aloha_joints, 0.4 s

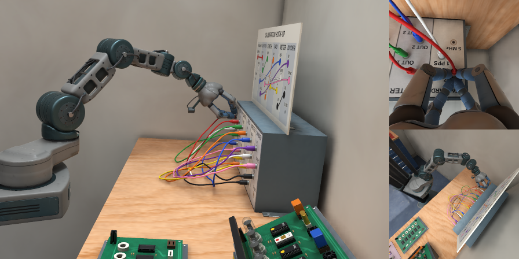R joints -52 29 40 69 35 21 -32, 808 202 182, 77 -26 -59, 62 54 57, 6, tips 0 -17 155, 17 0 156, 0 8 152, -9 0 152. Torso joints 551. Base. Camera 87 -1054 447, 40 89 -23, 92 -39 6
[-0.900, 0.504, 0.698, 1.208, 0.611, 0.364, -0.555, 0.04, 0.000, -0.017, 0.155, 0.017, 0.000, 0.156, 0.000, 0.008, 0.152, -0.009, 0.000, 0.152, 0.551, 0.000, 0.000, 0.000]

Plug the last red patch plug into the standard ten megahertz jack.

[-0.918, 0.519, 0.678, 1.245, 0.613, 0.336, -0.539, 0.43, 0.000, -0.045, 0.157, 0.045, 0.000, 0.157, 0.000, 0.045, 0.157, -0.046, 0.000, 0.157, 0.551, 0.000, 0.000, 0.000]
